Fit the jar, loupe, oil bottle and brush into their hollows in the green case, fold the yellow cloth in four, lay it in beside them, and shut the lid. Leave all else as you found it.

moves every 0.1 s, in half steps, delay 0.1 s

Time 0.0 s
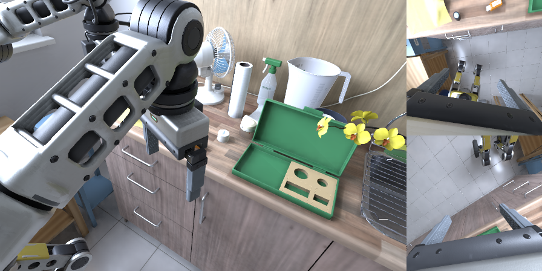C539 R489578314500600500438500579110e450557263 L447579380500600500562500421110e381554378

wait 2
R501500496502502500500
R504498491504506499500
R509496484508510500500
R511494479512514499500e490502476
R514494472516518500500e485502471
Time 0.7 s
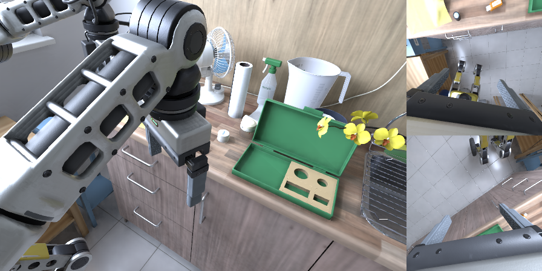C539 R490577311500600505443496582110e450558261 L447579381500600500562500421110e381554378

R515494468518522500500e486506464
R518494463523526501500e486510456
R521496456525528502500e484514450
R522496452530530503500e483518446
R525498449534532504500e483524444
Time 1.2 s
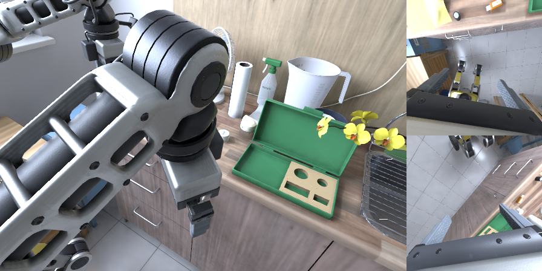C539 R495576301503597525463478590110e446560250 L447579380500600500561500421110e381554378

R527502447537536508500e482530442
R529506446539536509500e482536441
R532508445542536513500e484542440
R535512447544536514500e486548442
R537518448547536518500e489556443
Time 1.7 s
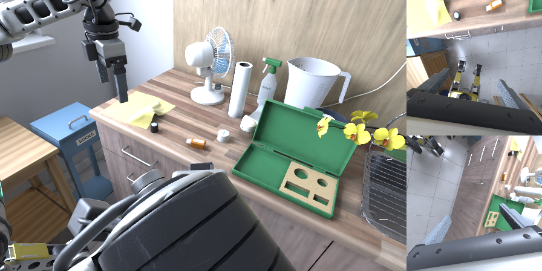C539 R502577288507584554493447584110e442569234 L447579380500600500561499421110e381554378

R540522452550534519500e492560448
R545526457550534521500e495564454
R547530464551532523500e499568459
R551532472551530523500e504566466
R554534477549526526500
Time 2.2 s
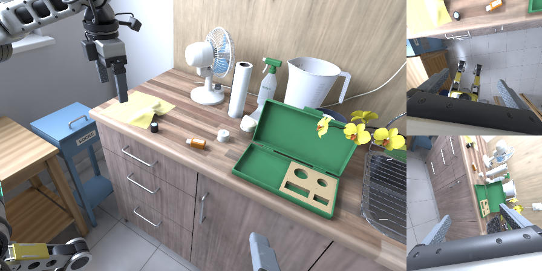C539 R514583276517553583529417547110e440586221 L447579380500600500562499421110e381554378

R558538484549524526500
R560542494548524528500e515566486
R559542507544520531500e523564495
R560542519542516531500e527558502
R560540529540514532500e530554507
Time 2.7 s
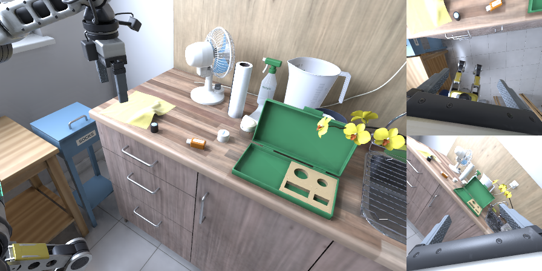C539 R531594273529514595559420494110e445603216 L447579380501600500562499421110e381555378

R558538538536512531500e534546513
R555536549532510532500e535538517
R552534556530510532500e535530519
R548528563528508531500e536524522
R544522566523506529500
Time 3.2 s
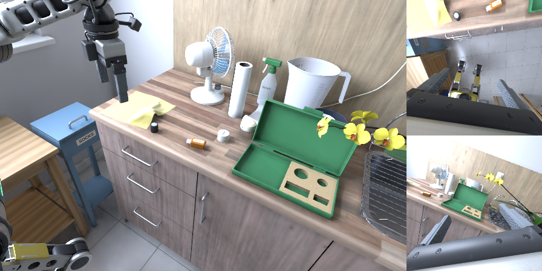C539 R545603284536495593576444467110e454615220 L447579380501600500562499421110e381555378

R538518567518504526500
R534514566514504525500
R530510565512504524500e531504528
R527506562509504522500e527488527 Le496492501
R523504556506504519500e523482528
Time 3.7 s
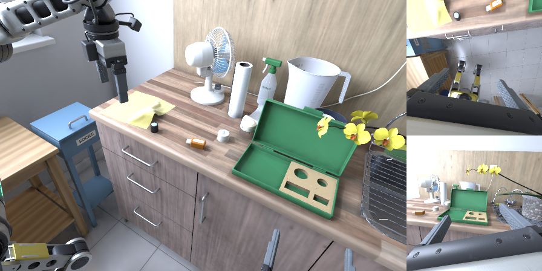C539 R555608304542489590586473456110e464619228 L447579380500600500562500421110e381554378

R524498558506506519500e525478527 Le498500500
R518498551504506518500e518480525
R515500538501506514500e515482521
R514498532501506512500e512482518
R513496528502506510500e510482516
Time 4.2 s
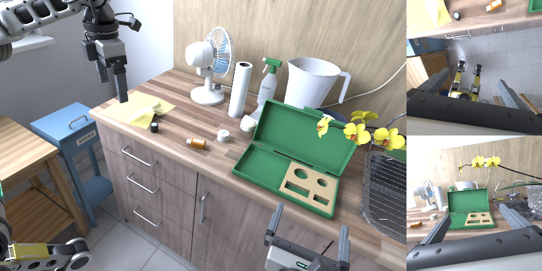C539 R561608317548493587587488451110e470614235 L447579380500600500562500421110e381554378

R509496522502506508500
R508496517499504506500
R505498513499504504500
R506498509499504504500
R503498505
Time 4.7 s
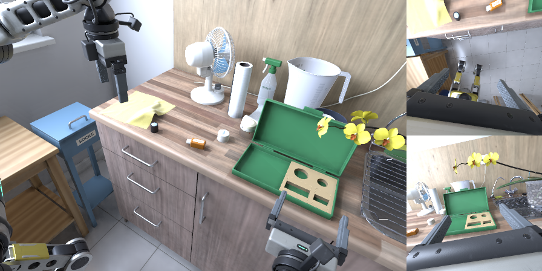C539 R563607322552496585585494447110e472610238 L447579380500600500562500421110e381555378

hold
hold
R484508510494504508497 L486508518497490503500e479490523
R469516517487508513490 L471516535495482503500e463486545
R469512516489510513500 L471514535494484501500e467490543
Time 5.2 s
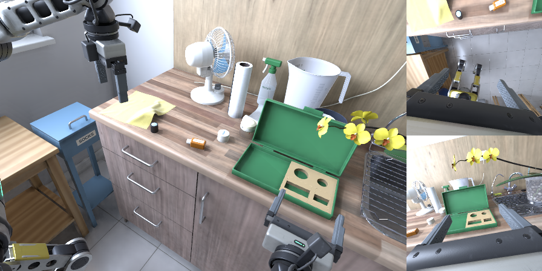C539 R561608323554501584584496446100e471609238 L445580383499600498565499424110e380554380

R479510509492508510500 L482510521496488501500e480498529
R487510505494504508500 L489508515499490502500e487498522
R485508508494504508500e493484497 L488508517499492502500e486498520
R484508510494504508500e493488497 L486506518498492500500e486500520
R481510508494504508500e495492497 L485506516496492501500e487502522
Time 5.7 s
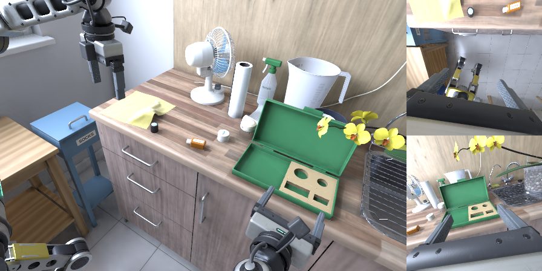C539 R556611326559511580581499441100e468604235 L440583388498600496572498431110e374553388

R483508508494504508500e495496495 L487506515497492503500e486502520
R483508508494504508500e497500497 L488508517499492502500e488500519
R483508508494504508500e497502497 L488508517498492500500e487502522
R478510509492506510492e497500497 L484510520496488501500e484504526
R470514513489510513500e498492499 L478512528495484503500e479504534
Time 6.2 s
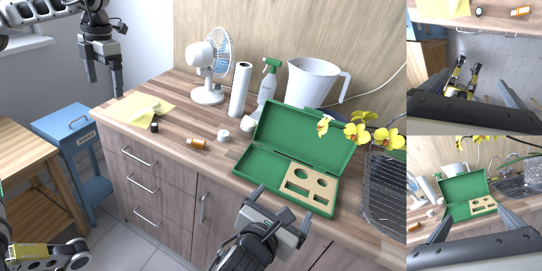C539 R551613328560520577579500438100e467603234 L437585393497600493577497437110e370553394

R465518516485512516500e499488502 L473514533495482503500e475508541
R461520517484514518500e501488506 L471516535495482503500e473510543
R457520518484514518493e505488511 L470518538495482503500e474514545
R440528526477518526500e511478522 L459524553493474506500e463524560
R420538535469522536494e520466541 L445530570489464507500e450536577
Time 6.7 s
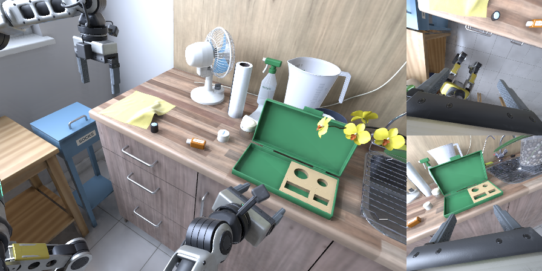C539 R540618333564541565570503429085e467600235 L429589403496599487588497453110e363555404

R414538536467524536500e523458554 L438534578487460507500e443538571
R421536531470522532497e524460560 L441534573487460507500e444532552
R439528520477518524500e520474551 L454526558491468506500e457528537
R458518514486512518500e515486540 L469518542495478505500e472526531
R479510507492506510500e509494521 L483510523497488503500
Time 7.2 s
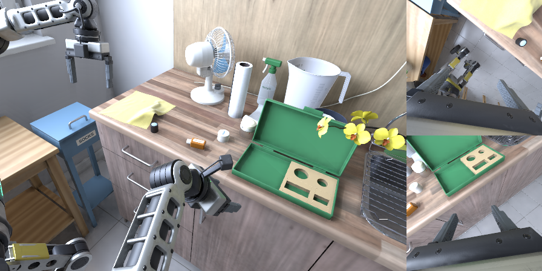C539 R520627341559572538554500416076e473591248 L414597421497597475599499484110e349564420

R495504503
L500500500
hold
hold
B506500508
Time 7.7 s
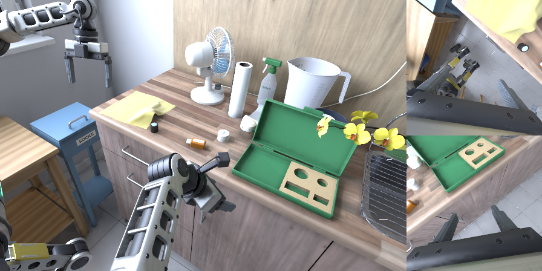C539 R518628342557574536553500415076e474590251 L413598423497597474599500488110e347566423

B518500523
R501502504 B532501540
L501502504 B544502553
L499502502 B551503562
R501500504 B554503566
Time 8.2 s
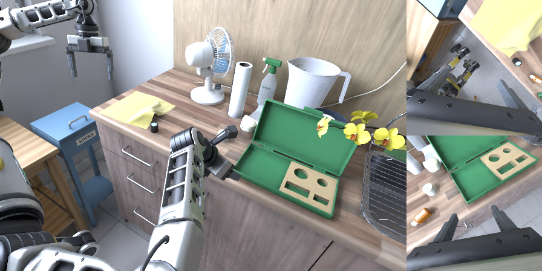C539 R524628365553574542562500421076e490590271 L410598435500597474600500498110e345566428

L499500502 B553503565
R498500500 B547503559
B538502549
B526501534
R501498496 L501498496 B513501517
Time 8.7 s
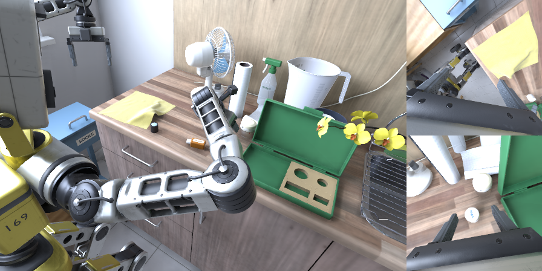C539 R528628422541574553579500439076e516590319 L401598462506596474597500522110e339567439

R503498493 L503498495
hold
hold
L500502502
hold
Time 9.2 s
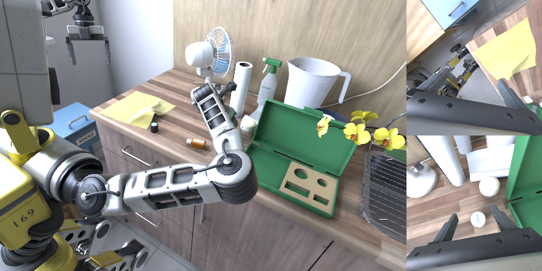C539 R528628425541574554580500440076e518591325 L400598463506597475597500524110e339566440

hold
R500522498500500500491
R501544494500500500486
R501554494
R499550496
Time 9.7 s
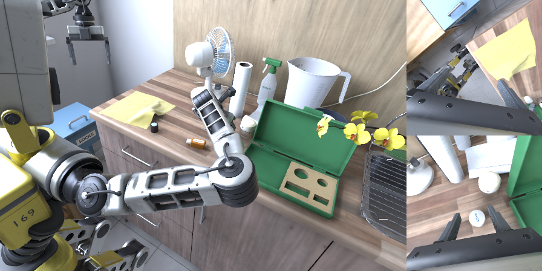C539 R528632424541574554580500440062e519593324 L400598463506597475597500524110e339567440

R500544498
R500536498e506522501
R500520498e505518503
R500506500
hold
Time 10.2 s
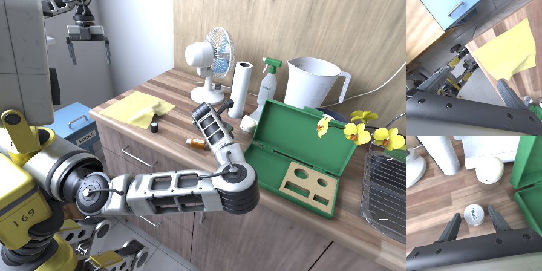C539 R528643424540574554580500440062e521598324 L400598463506597475597500524110e339567440

hold
R500500500498500500460
R500500500498500500460
R500500500500500500460
R500500500500500500490
R500500500500500500490
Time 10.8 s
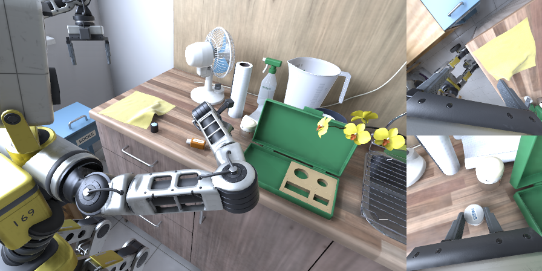C539 R528643424540574553580500440043e521598324 L400598463506597475597500524110e339566440

R500500500500500500490
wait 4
R500474500
R503448497500502500500
R521426483500508500500
R543420465500516500500
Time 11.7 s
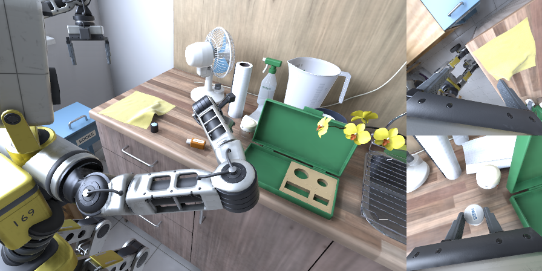C539 R529636423541574553579500439043e520596324 L400598463506597475597500524110e339566440

R570446440500526500500
R592478421500536500500e497518451
R603498412500540500500e497526451
R600502411500540500500e496528458
R600506411500542500500
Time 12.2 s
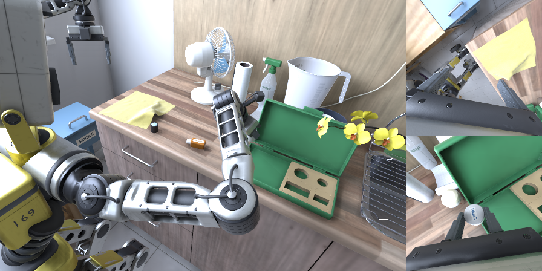C539 R550626404554575539559500419043e519599313 L400598463506597475597500524110e339567440

R600504411500542498500
R600506411500540498500
R595506416500538498500
R578518437500532500500
R558532458500522500500
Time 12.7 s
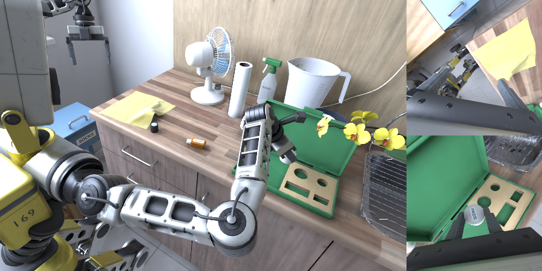C539 R577628381564574517525501403043e519606306 L400598463506597475597500524110e339567440

R537540481500512498500
R518540500
R507524504
R500508502500500500500
hold
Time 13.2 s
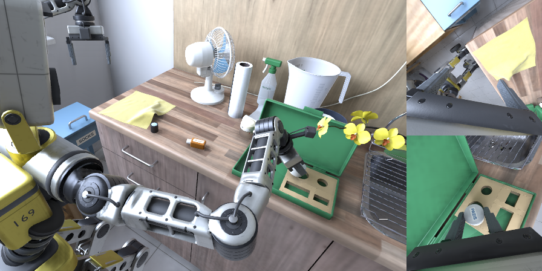C539 R584636378566574512518500402043e519608306 L400598463506597475597500524110e339567440

hold
R500500502
R504500501
R509502502
R511502504
R511502502
R511502502
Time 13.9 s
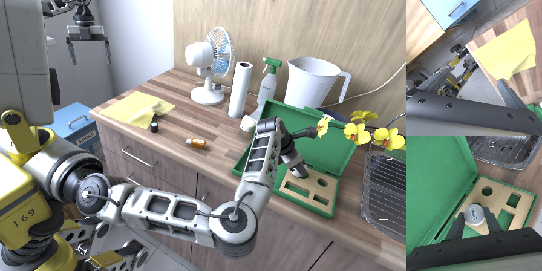C539 R585637378566574512518500402043e519608307 L400598463506597475597500524110e339567440

R511502502
R511500502
R511500502
R511502502
R509506502
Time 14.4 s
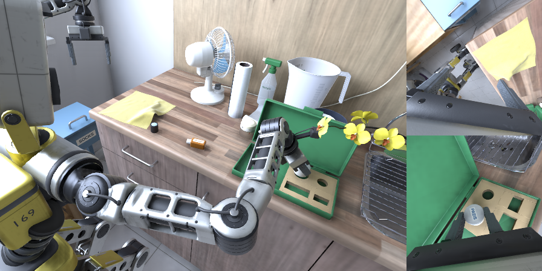C539 R588637379566574512518500402043e520607309 L400598463506597475597500524110e339567440

R504510501
R500510500
R500510500
R500512500
R500512500
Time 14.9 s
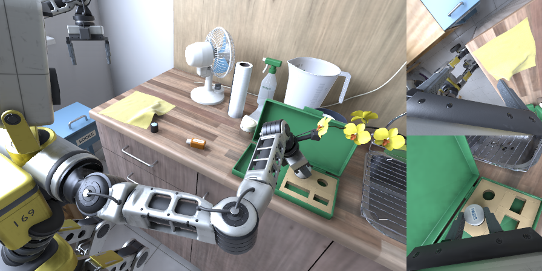C539 R589639379566574512518500402043e520608309 L400598463506597475597500524110e339567440

R498512500
R498510500
R500506500
hold
hold
R500504500500500502514
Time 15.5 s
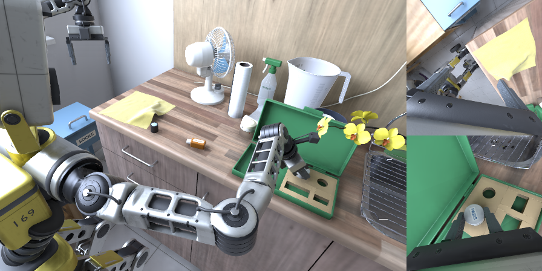C539 R589642379566574512518500402043e520608309 L400598463506597475597500524110e339567440

hold
hold
hold
R502494500
R502482500
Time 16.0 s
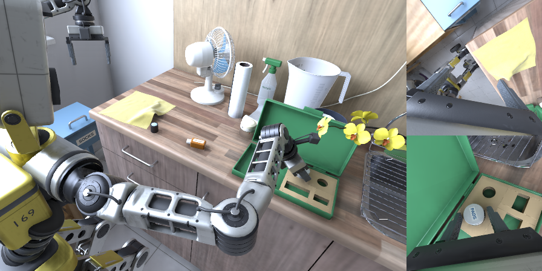C539 R589642379565575512518501402057e520608309 L400598463506597475597500524110e339567440

R500474500
R498474500
R496472501500500498503
R488462501
R465458508500496500500
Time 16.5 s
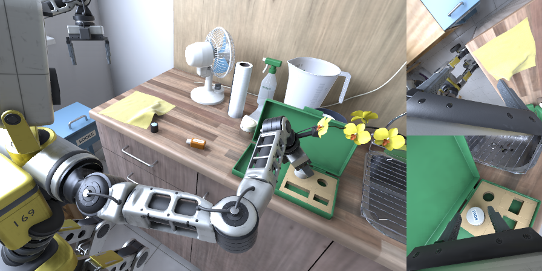C539 R589635379566574512518500402060e520607309 L400598463506597475597500524110e339567440

R433462522500490500500
R409474533500486500500
R395490541498484500500e497490495
R388502547499480502500
R384504548500480502500
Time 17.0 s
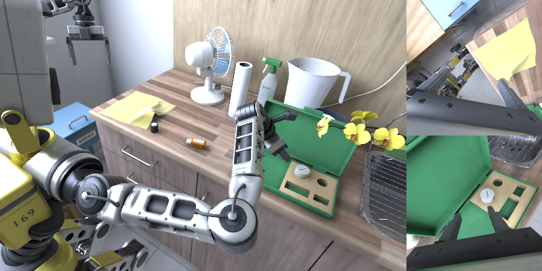C539 R567628387565574519529500404060e519606307 L400598463506597475597500524110e339567440

R384504548500480502500
R384504550500480500500
R384504550498480500500e503468530
R382504548499478502500e500460537
R382502548500478502500e499458548
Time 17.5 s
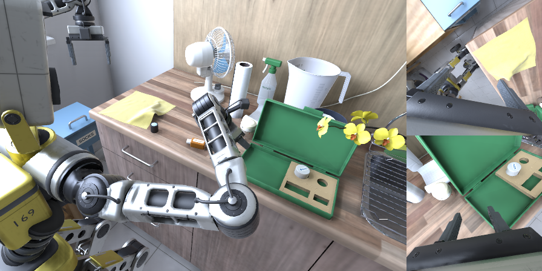C539 R536628400560574531547500411060e519601312 L400598463506597475597500524110e339567440

R384504548500480502500e497458558
R384504550500480502500e491452568
R384504548500480502500e486450573
R384502548500478500500e480450581
R384504548498478500500e473452586
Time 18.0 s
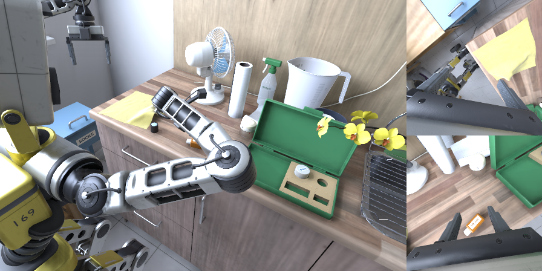C539 R507629411553574541561500421060e518588329 L400598463506597475597500524110e339566440

R384502548500480502500e465456588
R384502548500480502500e457460590
R387502545500480502500e451466587
R395502543500480500500e449472580
R412502535500484500503e453480564
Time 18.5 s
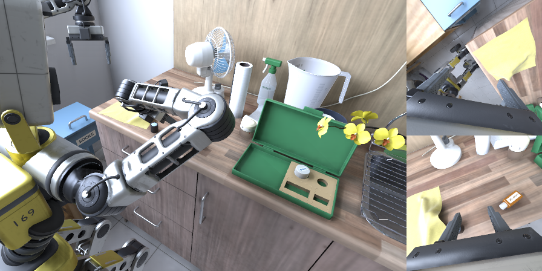C539 R473630425544574551576500435060e507576353 L400598463506597475597500524110e339566440

R436500525500488502500e465488545
R460500515500492502500
R483500506
hold
hold
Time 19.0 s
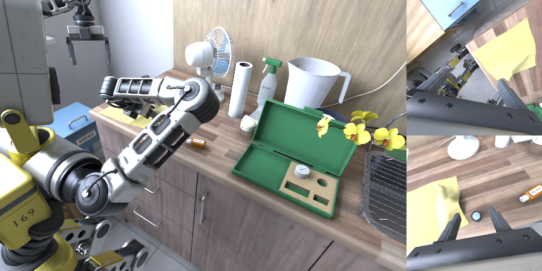C539 R460630430539574554581500441063e499573364 L400598463506597475597500524110e339566440

hold
hold
R503520503500500500490
R503538505500500500485
R503544505
R501542504
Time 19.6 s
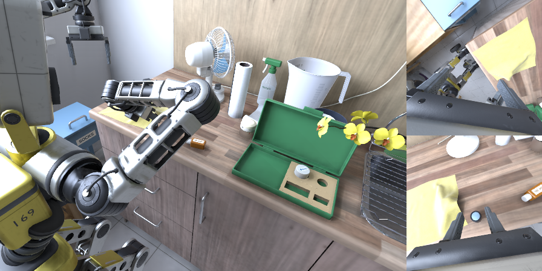C539 R461634431539574554581500441048e500575366 L400598463506597475597500524110e338566440

R500538502
R500532500
R500520500
R500506500
hold
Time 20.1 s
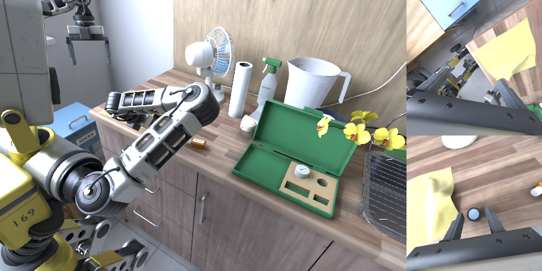C539 R461643431539574554581500441048e500579369 L400598463506597475597500524110e338566440

R500500500500500498460
R500500500500500498460
R500500500500500500460
hold
hold
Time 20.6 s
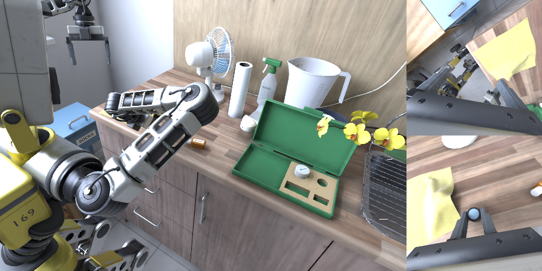C539 R461643431540574554581500441029e500579370 L400598463506597475597500524110e339566440

hold
R500474500
R506448499e500476473
R524426490500504500500e509470451
R548420478500510500500
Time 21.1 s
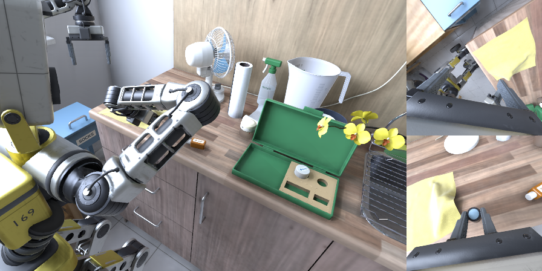C539 R462636431540574554581500441029e500576367 L400598463506597475597500524110e339566440

R580442465500518500500
R608476454500522500500
R620496450500524500500
R621500447500526500500e543534410
R619502446500526498500e533536412
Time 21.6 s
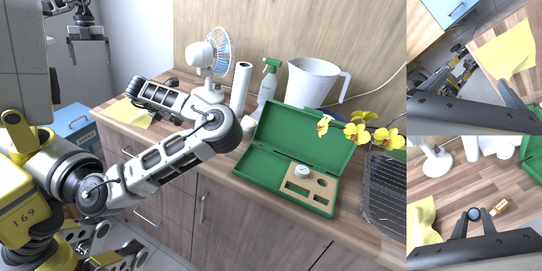C539 R488626420548575546569501427029e511579346 L400598463506597475597500524110e338566440

R619502448500524498500e528544417
R619502448498524499500
R619502448498526500500
R619502448500526500500
R621502445500526498500
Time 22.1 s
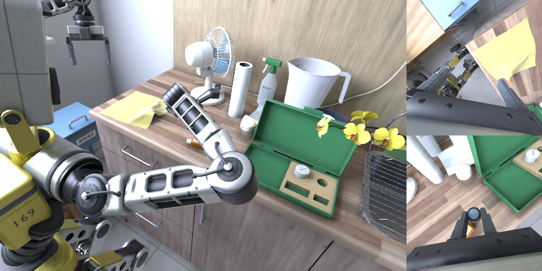C539 R520626405557575533550500413029e518591324 L400598463506596475597500524110e339567440

R619502446500524498500e500536449
R619500448500524498500
R619498448501526498500
R619502448500526498500
R617502448500524498500
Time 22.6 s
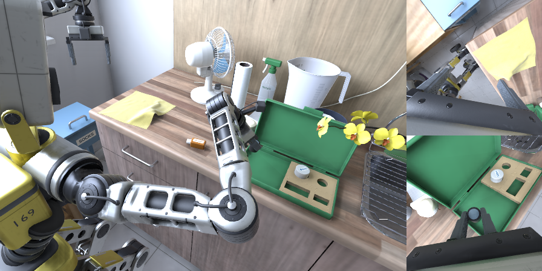C539 R549627392563575521531500405029e519602311 L400598463506597475597500524110e339567440

R617500448500524498500
R619500448502526500500e500500502
R617498448502526500500e503492512
R616496450500524498500e502488518
R610502454500522498500e505486530
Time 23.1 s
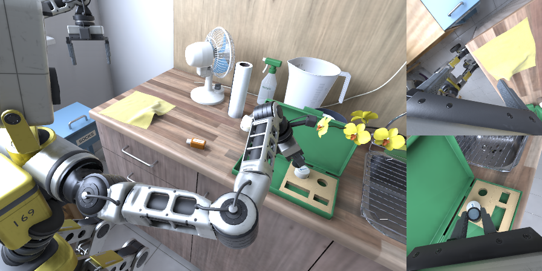C539 R581628377566575505508500400029e519604309 L400598463506597475597500524110e339566440

R591514467500518498500e505490532
R568528482499512496500e507496529
R541536499501506496500
R520536508501502498500
R506522509
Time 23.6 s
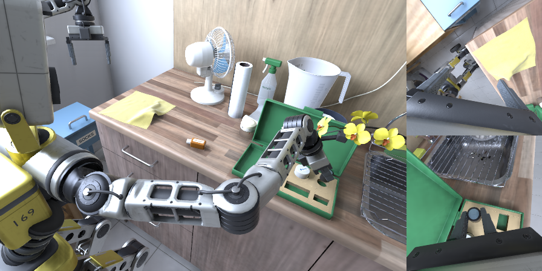C539 R603634369566575495493500400029e521603316 L400598463506597475597500524110e338566440

R501508506500500500500
hold
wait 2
R498502500
R498506500
R500508500
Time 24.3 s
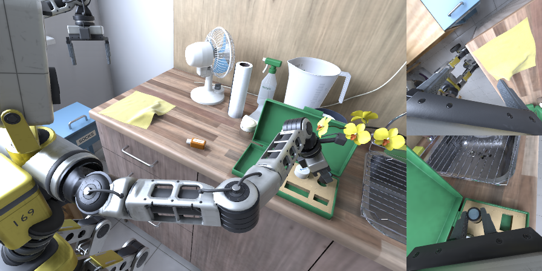C539 R604636370566575495493500400029e521603317 L400598463506597475597500524110e338566440

R500510502
R500512500
R500512500
R500512500
R500512500
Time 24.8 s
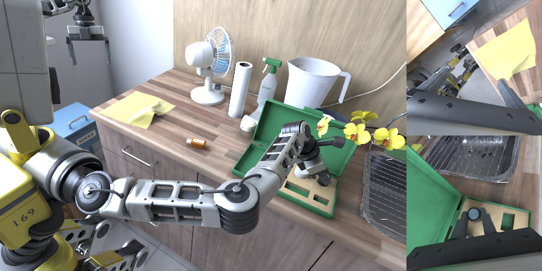C539 R604639370567575495493500400029e521604317 L400598463506597475597500524110e338566440

R500512500
R500510500
hold
hold
hold
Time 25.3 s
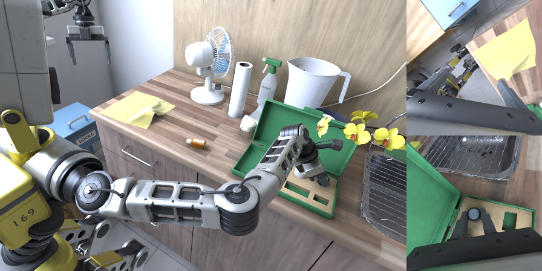C539 R604642370567574495493500400029e521605317 L400598463506597475597500524110e338566440

R500502498500500500514
hold
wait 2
R500498502
R500490502
R500480500
